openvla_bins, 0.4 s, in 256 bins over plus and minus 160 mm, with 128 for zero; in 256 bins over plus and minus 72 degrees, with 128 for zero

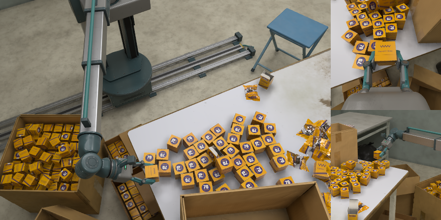R -56 231 1021, 84 22 50, 11 82 -56, 45. Camera 1062, -4 -55 -83

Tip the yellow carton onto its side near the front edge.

131 123 129 128 126 130 115
